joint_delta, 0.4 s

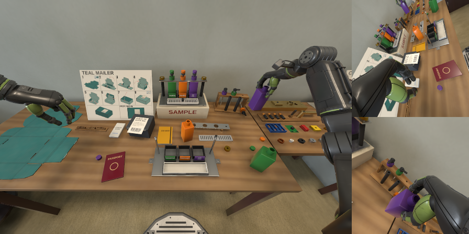R joints 75 47 -35 60 58 -83 -4, 628 -443 216, 1 -1 -100, 100 6 1, 44, tips 15 16 124, 23 75 125, 5 75 125, -10 41 57, -21 40 52. L joints 95 84 -73 95 120 -86 -46, 399 398 238, 0 0 -100, -47 88 0, 14, tips 15 -32 124, 23 -61 126, 7 -61 125, -10 -40 66, -21 -39 59. Torso joints 356. Base. Head 0 43. Camera 105 0 530, 73 0 -68, 0 -100 0

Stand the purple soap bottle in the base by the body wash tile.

R525522486653517406628485t503537489i498480495m500482494r499501499l500501499 L500500500500500499500500t500500500i500499500m500499499r500500500l500500500 E500500
